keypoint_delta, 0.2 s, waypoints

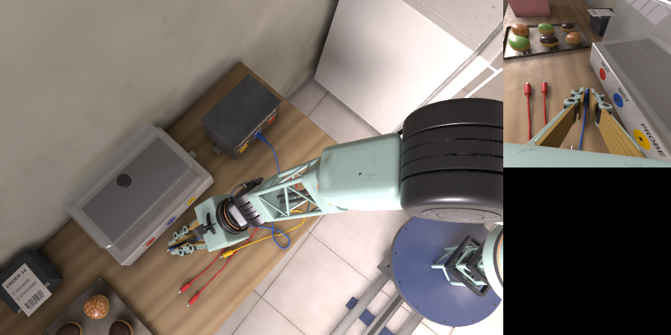R -210 1057 60, -66 72 -24, -34 0 94, 12. Camera 1085, 0 97 26, 100 0 0

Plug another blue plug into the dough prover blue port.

R502497497492500517502500495
